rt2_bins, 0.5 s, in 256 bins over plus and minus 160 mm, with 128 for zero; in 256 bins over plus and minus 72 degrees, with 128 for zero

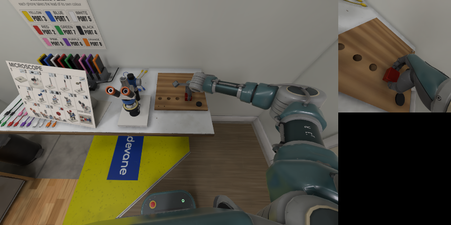R 647 -182 42, 0 0 -100, 99 -11 0, 36, tips 15 20 124, 24 71 126, 7 71 125, -10 40 61, -21 40 55. Base. Head -6 55. Camera 124 -9 619, 58 -6 -82, -10 -99 0

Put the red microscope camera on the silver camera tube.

0 126 137 162 128 128 128 198 128 128 128 128 128 128 128 128 128 128 128 125 127 129 126 128 128 128 128 128
